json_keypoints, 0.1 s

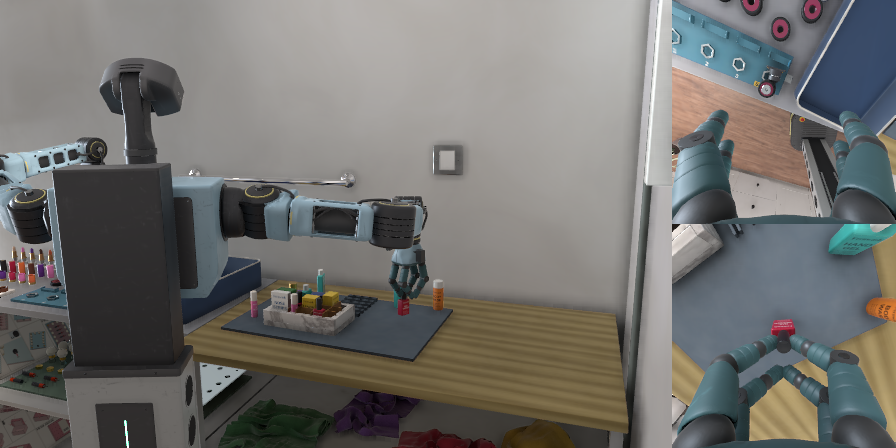R 329 -576 100, 0 0 -100, 59 -81 0, 8, tips 19 -12 130, 19 12 131, -19 5 128, -19 -7 128. L 508 284 254, 0 0 -100, 0 -100 0, 112, tips 19 66 131, 19 -66 131, -19 -66 131, -19 66 131. Base. Camera -1180 -402 599, 98 1 -20, 0 -100 -2
{"right": {"points": [328.9, -576.3, 219.7, 320.8, -565.0, 99.7, 337.6, -587.9, 99.7], "thumb": [18.6, -12.5, 130.2], "index": [18.6, 12.1, 130.6], "middle": [-18.6, 5.0, 128.1], "ring": [-18.6, -6.7, 128.2]}, "left": {"points": [508.7, 284.3, 374.2, 508.3, 218.6, 254.1, 508.4, 350.3, 254.3], "thumb": [18.6, 66.1, 131.0], "index": [18.6, -66.1, 131.0], "middle": [-18.6, -66.1, 131.0], "ring": [-18.6, 66.1, 131.0]}, "base": [0.0, 0.0, 0.000]}

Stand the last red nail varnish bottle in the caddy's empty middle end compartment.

{"right": {"points": [324.6, -514.2, 245.5, 317.6, -507.2, 125.5, 332.1, -521.1, 125.5], "thumb": [18.6, -3.4, 126.3], "index": [18.6, -3.8, 123.7], "middle": [-18.6, -3.7, 123.7], "ring": [-18.6, 1.8, 123.8]}, "left": {"points": [508.6, 284.8, 374.0, 508.4, 218.9, 254.1, 508.5, 350.6, 254.0]}, "base": [0.0, -0.1, 0.000]}
